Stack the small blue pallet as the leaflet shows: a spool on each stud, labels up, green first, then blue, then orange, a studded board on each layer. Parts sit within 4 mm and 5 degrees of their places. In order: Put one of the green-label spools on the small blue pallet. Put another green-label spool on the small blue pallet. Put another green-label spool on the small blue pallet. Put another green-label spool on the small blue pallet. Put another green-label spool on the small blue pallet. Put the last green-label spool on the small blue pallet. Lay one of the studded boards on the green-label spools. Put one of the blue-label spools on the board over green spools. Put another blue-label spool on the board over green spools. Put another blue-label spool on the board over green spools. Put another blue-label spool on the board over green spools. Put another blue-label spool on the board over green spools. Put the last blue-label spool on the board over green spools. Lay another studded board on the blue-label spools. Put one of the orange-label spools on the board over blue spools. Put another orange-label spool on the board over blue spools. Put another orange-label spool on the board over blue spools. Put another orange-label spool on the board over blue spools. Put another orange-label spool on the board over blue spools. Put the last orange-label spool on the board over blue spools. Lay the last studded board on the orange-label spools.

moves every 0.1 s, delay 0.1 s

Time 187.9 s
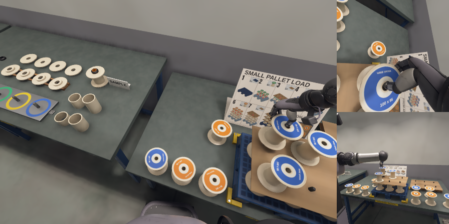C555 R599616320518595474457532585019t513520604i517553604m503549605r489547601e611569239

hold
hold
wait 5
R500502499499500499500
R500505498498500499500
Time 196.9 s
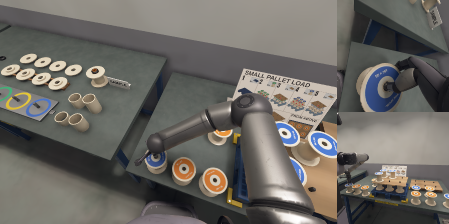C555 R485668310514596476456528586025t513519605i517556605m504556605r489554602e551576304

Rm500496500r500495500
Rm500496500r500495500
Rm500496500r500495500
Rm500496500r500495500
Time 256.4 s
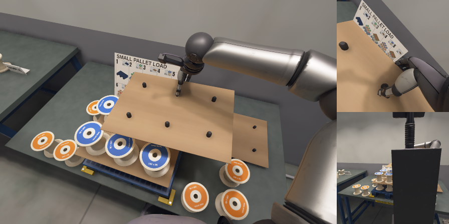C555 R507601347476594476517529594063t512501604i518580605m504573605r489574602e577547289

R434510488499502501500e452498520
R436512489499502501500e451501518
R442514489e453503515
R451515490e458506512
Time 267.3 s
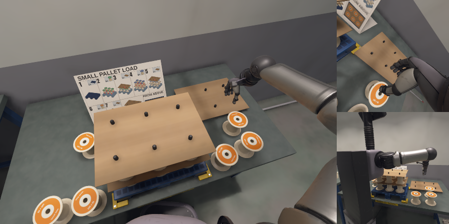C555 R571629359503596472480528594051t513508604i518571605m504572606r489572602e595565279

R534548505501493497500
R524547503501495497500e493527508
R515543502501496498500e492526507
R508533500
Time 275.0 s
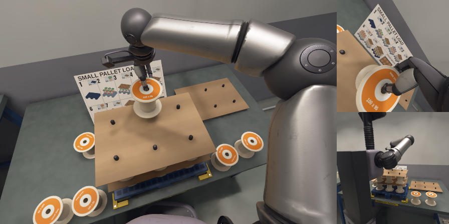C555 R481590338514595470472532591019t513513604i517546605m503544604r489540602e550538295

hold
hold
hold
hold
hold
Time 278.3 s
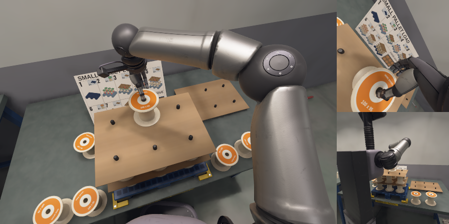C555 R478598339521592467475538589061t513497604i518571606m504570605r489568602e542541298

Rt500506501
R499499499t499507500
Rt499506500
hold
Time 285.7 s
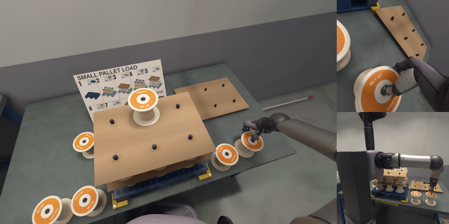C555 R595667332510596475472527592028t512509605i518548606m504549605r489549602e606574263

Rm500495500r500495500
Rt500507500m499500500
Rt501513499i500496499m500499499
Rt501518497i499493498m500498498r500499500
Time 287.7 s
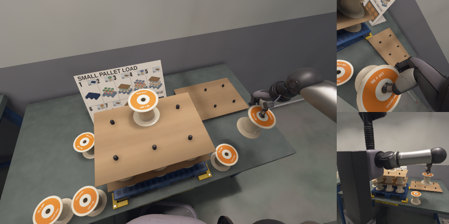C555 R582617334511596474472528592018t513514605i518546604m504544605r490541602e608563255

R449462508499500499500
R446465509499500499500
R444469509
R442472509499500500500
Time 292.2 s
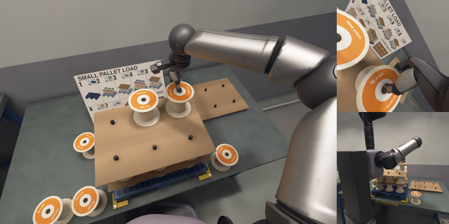C555 R508601347518593468473535590022t513512605i518547605m503545605r490542602e566543293

R498498504t500495499i500513500m500512500r500512500
R498498503t500487499i500521500m500522500r500521500
R498495502t500487499i500519501m500518501r500524500e500502501
R499489500t500490499m500514500e501501500
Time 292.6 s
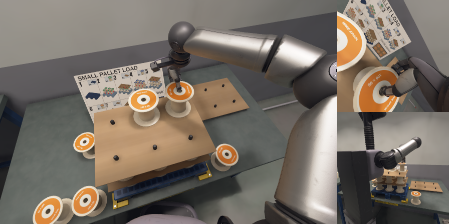C555 R508600348518593468473535590047t513503604i518563605m503562605r490559603e565543294

R499485499t500499500e501497498
R500487498t501504501
Rt500507501
Rt500507500
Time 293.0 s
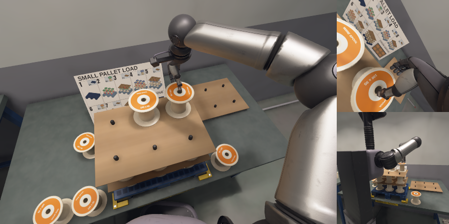C555 R508596348518593469473535590058t513500604i518570606m503571605r490571602e565542294

Rt499506500
hold
R499498499t500502500m501500500
R498491499
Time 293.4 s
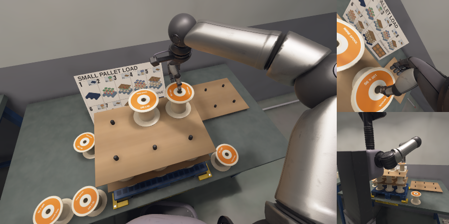C555 R508596348518593468473535590052t512506604i518570606m503571605r490571602e565542294

R499482499
R503471496501499500500
R509464492501498500500
R522465484501497501500e523490483
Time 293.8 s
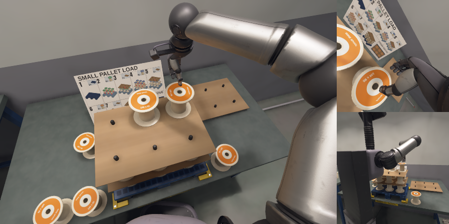C555 R509589347518593469473535590051t513507604i518570606m504571605r490571602e565540292

R536470476501496501500e537495476
R546482470501495501500e548501470
R551495467500494501500e551507466
R551508466500494501500e551515464
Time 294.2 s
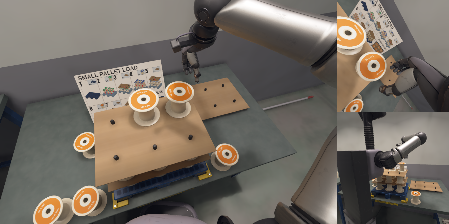C555 R522580340518594472468533589051t513507604i518570606m504571605r490571602e577537285

R550519467500494501500e549522462
R546529469500493501500e544528463
R542536472500493501500
R537542475500493501500
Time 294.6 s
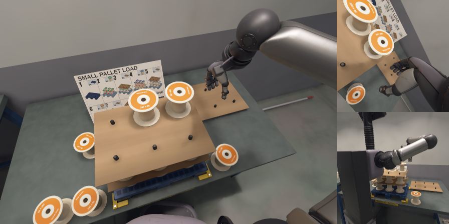C555 R540587328519595474460532586051t513507604i518570606m504571605r490571602e595544272

R533547477501493501500
R528552480501493502500
R524555482501493502500
R519558485500493501500
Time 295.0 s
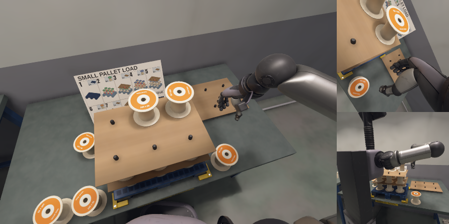C555 R551602322519595476453530583051t513507604i518570606m504571605r490571602e605556259

R516560487500494501500
R512561490500494501500
R510562491501494501500
R507562493501494501500
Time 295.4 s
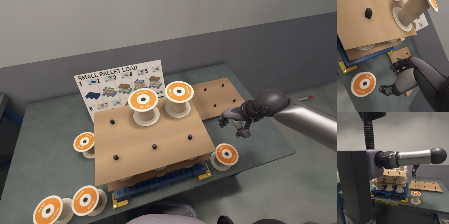C555 R558627317519596478445529578051t513507604i518570606m504571605r490571602e609565252

R505561495501495502500e501515503
R502555497500496501500
R501547498500497501500
R500535499
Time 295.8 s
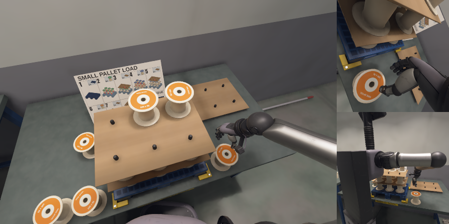C555 R560648315519596479440528575051t513507604i518570606m504571605r490571602e609570253

R499524499
R499513499
hold
hold
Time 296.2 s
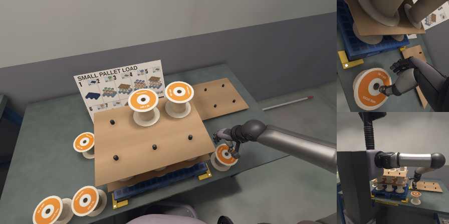C555 R560656315519596480439527574051t513507604i518570606m504571605r490571602e608571257

hold
R499508500
R500517500500499500500
R500524500
R499524500
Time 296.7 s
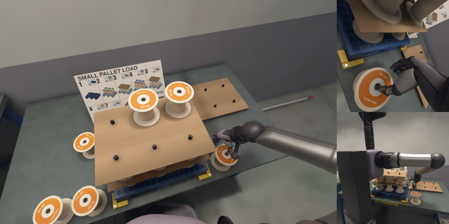C555 R560659315518596480439527574051t513507604i518570606m504571605r490571602e608572258

R499521499
R499515499
R499509499
hold
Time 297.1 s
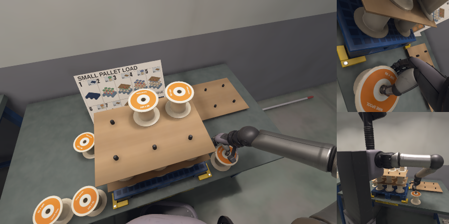C555 R560667314519596480438527574051t513507604i518570606m504571605r490571602e606574262

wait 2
R499499500
hold
R499499501
hold
R499499501
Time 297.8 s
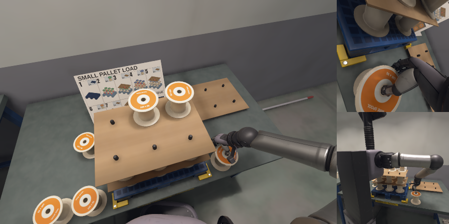C555 R560668315519596480438527574051t513507604i518570606m504571605r490571602e606574263

hold
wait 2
Rt500505500i500496500m500495500r500495500
hold
Rt500505500i500496500m500495500r500495500
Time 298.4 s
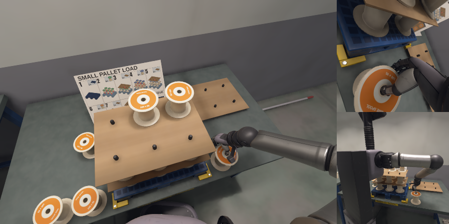C555 R560668315519596480438527574047t513509604i518569606m504569605r490569602e606574263

Rt500499500i500495500m500495500r500495500
Ri500495500m500495500r500495500
Ri500494500m500495500r500495500
Ri500494500m500495500r500495500
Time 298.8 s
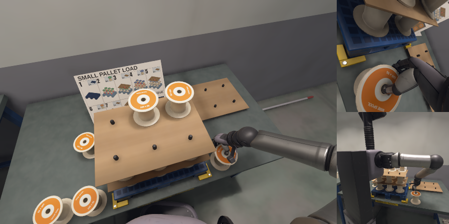C555 R560668315519596480438527574040t513510604i518563606m504563605r490563602e606574263

Ri500494500m500495500r500495500
Ri500494500m500496500r500495500
Ri500493499m500496500r500495500
Ri500493499m500496500r500495500
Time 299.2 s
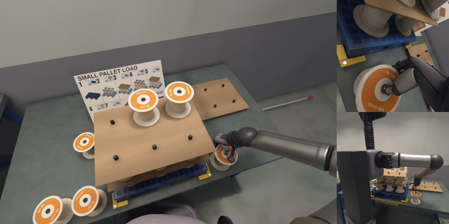C555 R560668315519596480438527574035t513509604i518555606m504557605r490557602e606574263

Ri500494500m500496500r500495500
Rm500495500r500495500
Ri500499500m500495500r500495500
Ri500501500m500495500r500495500
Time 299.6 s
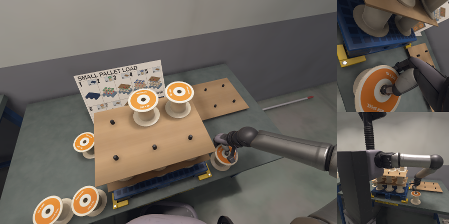C555 R560668315519596480438527574029t513509604i518549606m504552605r490550602e606574263

Rm500495500r500495500
Rm500495500r500495500
Rm500495500r500496500
Rt500505500i500499500
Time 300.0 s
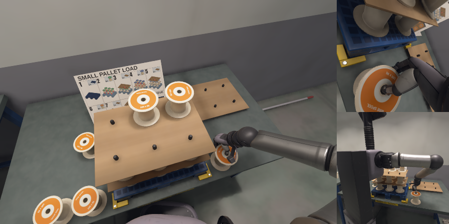C555 R560668315519596480438527574027t513509604i518550606m504546605r490544602e606574263

Rt500511499i499495499m500500499r500498500
Rt501516498i499492497m500499498
Rt501518497i499490496m500498498
R499495500
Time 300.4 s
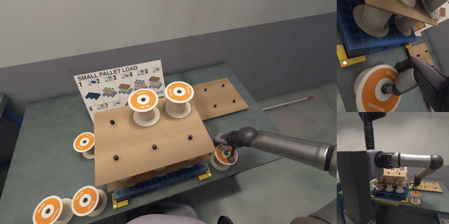C555 R560668315519596480438527574020t512513604i517548605m504544604r490542602e606574263

R499488500t501517497i500492498m500497499r500499500
R500476501500502499500
R503464503500506499500m500495498
R507453506500511499500
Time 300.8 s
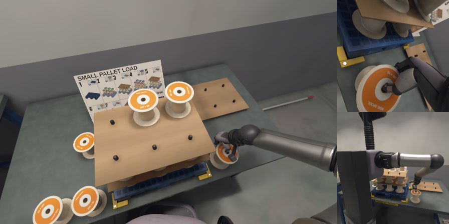C555 R560663315519596480439528574018t512515604i518547605m504544604r490542603e607573261

R513447511500515499500e508492477
R518445516499518499500
R522446519499520499500
R525448521499521499500
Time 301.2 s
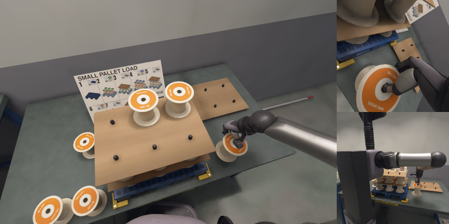C555 R566644320516596476455528585018t512515604i518546605m503544604r490541603e609570254

R526451521499521499500
R527453521499521499500
R527454522499522499500
R528455522499522499500
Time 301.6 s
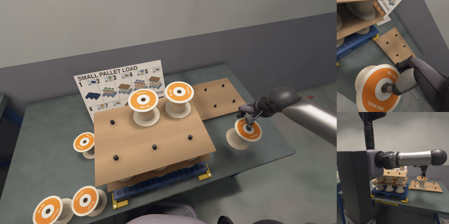C555 R575627327510596472479529593018t512515604i518546605m503544604r490541603e609566252

R529456522499521499500
R531456522499521499500
R532455523499521499500
R533454524499521499500e491485519
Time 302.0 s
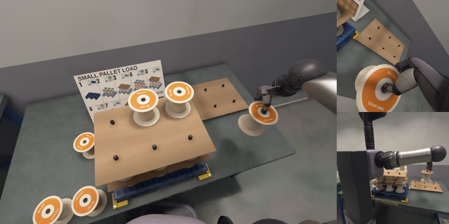C555 R586611335502595469505531595018t512515604i518546605m503544604r490541603e608562255

R533455524499520499500e489484522
R531457523499518499500e488486521
R527462521499514499500
R521470516500510500500
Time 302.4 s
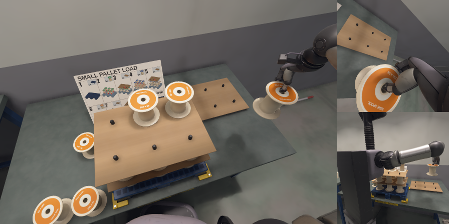C555 R598596344495595468528532591018t512515604i518546605m503544604r490541603e604556262

R515478512500506500500
R509485507
hold
hold
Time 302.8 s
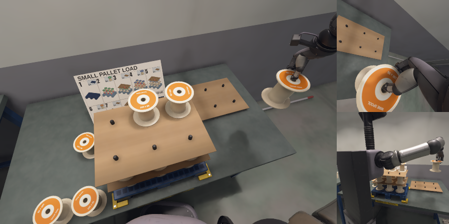C555 R603588348492594468534533588018t512515604i518546605m503544604r490541603e600552267

Rt502516497i499494498m500494497r500499499
hold
hold
hold
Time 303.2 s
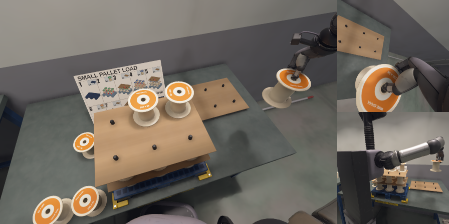C555 R603588349492595468534532588018t513515604i517547605m503544604r490541602e600552268

hold
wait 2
B499502500
B496509500
B491518500
